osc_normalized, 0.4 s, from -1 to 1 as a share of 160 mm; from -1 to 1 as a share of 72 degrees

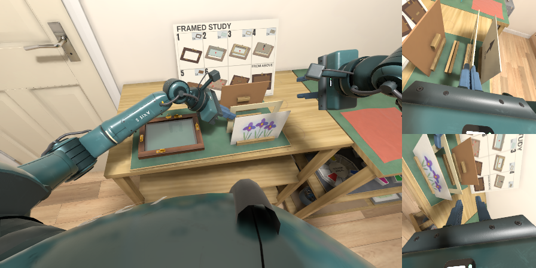R 532 -155 242, 68 31 -67, 62 26 74, 30. L 535 13 102, 32 -76 -57, -92 -39 0, 1. Base. Head 13 51. Camera 104 17 517, 61 14 -78, 22 -97 0

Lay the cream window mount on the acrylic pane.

[0.000, 0.000, 0.000, 0.000, 0.000, 0.000, 0.45, -0.014, 0.036, 0.242, -0.002, 0.007, 0.000, 0.99, 0.000, 0.000, 0.000, 0.000, 0.000]
